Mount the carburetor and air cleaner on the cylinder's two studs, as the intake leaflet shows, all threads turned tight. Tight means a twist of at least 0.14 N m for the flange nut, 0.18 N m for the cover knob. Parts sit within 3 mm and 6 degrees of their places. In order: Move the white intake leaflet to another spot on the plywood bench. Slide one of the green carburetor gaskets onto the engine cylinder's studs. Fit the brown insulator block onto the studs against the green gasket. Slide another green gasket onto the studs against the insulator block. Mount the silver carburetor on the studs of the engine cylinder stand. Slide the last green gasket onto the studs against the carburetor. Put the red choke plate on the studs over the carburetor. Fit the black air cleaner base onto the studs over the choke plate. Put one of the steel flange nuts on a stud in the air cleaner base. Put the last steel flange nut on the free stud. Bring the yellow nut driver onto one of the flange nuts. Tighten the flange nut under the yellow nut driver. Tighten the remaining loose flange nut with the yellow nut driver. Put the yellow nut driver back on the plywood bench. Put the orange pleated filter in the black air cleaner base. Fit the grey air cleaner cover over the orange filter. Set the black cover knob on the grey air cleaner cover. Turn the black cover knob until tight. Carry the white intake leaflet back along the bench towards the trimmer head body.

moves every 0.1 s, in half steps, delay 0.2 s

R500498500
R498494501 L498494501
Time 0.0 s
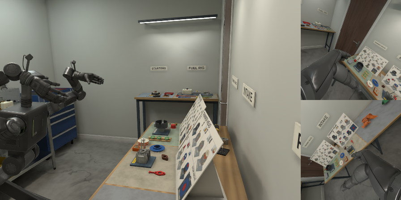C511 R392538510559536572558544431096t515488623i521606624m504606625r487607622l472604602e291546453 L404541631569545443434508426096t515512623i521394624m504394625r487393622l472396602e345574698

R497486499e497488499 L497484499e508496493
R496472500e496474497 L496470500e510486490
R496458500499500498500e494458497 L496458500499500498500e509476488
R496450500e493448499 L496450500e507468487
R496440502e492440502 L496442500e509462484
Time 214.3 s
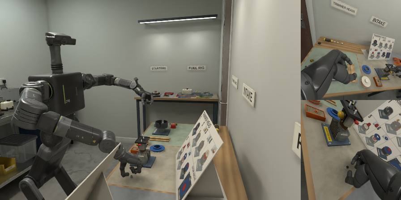C511 R481633465500600500587500549012t518528606i518566608m506543574r490540566l479539560e394549434 L497580606494558419400500507019t515477625i515430625m507457574r491460566l479461559e412544692

R498516505500486500500
R497514504
R498510501
R497506499500498500500
hold
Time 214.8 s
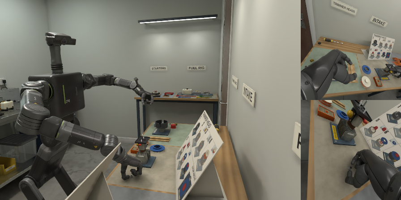C511 R481636466500600500582500557012t518528606i518566608m506543574r490540566l479539560e395553435 L498580606494558419400500507019t515477625i515430625m507457574r491460566l479461559e412544692

hold
hold
Rt500505500i500495500
R497500499
hold
Rt500502500i501496500
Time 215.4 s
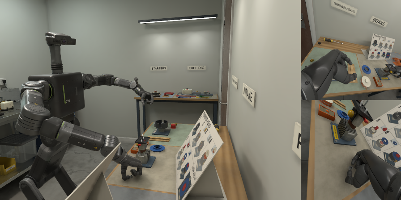C511 R481636466500600500581500558006t518532606i518562607m506543574r490540566l479539560e395554435 L497580606494558419400500507019t515477625i515430625m507457574r491460566l479461559e412544692

Ri501496500
Rt500501500i500496500
Rt500503500i500496501
Rt500503500i500496501
Rt500499500i500500501
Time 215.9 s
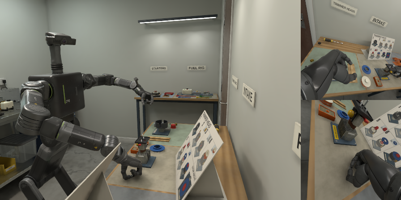C511 R481636466500600500581500558002t517534606i518558607m506543574r490540566l479539560e395554435 L497580606494558419400500507019t515477625i515430625m507457574r491460566l479461559e412544692

Rt500502498i500498498m500500499r500500499l500500499
Rt501503497i501497497m500500497r500500497l501500497
Rt501504498i501496498
Rm500500497r500500497
Rt500504499m500500497r500500497l500500498
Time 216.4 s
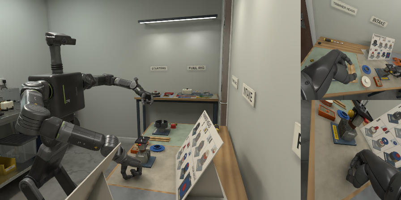C511 R481636466500600500581500558002t518534606i519558607m506543572r490540564l479539557e395554435 L497580606494558419400500507019t515477625i515430625m507457574r491460566l479461559e412544692

Rm500500497l500500498
Rm500500497r500500497l500500498
Rm500500497r500500497l500501498
hold
R497492499m500501498r500501498l500501498
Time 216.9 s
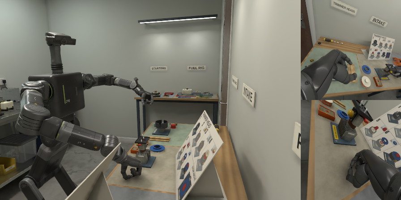C511 R481636466500600500581500558002t518534606i519558608m506543567r490540560l479540554e395554435 L497580606494558419400500507019t515477625i515430625m507457574r491460566l479461559e412544692

R497480499
R501458502500502500500e496470493
R503436505m500500499r499501499l500501499e498458492
R509414516500504500500
R514398526500506500500
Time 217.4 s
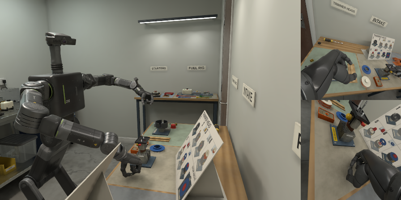C511 R481630467500600500582500557002t518534606i519558608m506544565r490541558l478541552e394549434 L497580606494558419400500507019t515477625i515430625m507457574r491460566l479461559e412544692

R522390536500510500500
R528388542500512500500e516436509 Le502500499
R532392551500514500500e525436516
R536398558500516500500e534436525
R539416563500518500500
